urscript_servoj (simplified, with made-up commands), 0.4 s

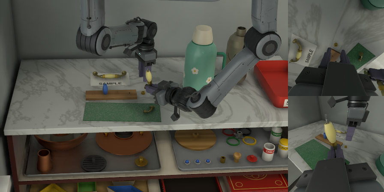R joints 6 14 -110 63 65 3 27, 218 59 107, 75 62 -24, 67 -72 20, 7. L joints -3 3 -27 84 -9 -80 -27, 353 82 83, -1 0 -100, -89 -45 1, 32. Torso joints 703. Base. Camera -1371 81 1043, 85 0 -52, 2 -100 3
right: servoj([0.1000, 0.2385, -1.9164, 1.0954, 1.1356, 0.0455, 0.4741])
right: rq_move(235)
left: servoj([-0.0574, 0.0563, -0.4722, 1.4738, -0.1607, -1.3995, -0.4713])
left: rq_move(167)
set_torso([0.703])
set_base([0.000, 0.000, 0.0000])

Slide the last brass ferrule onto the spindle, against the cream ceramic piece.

right: rq_move(255)
left: servoj([-0.0212, 0.0531, -0.4970, 1.3379, -0.1461, -1.2958, -0.4642])
set_base([0.000, 0.000, -0.0003])
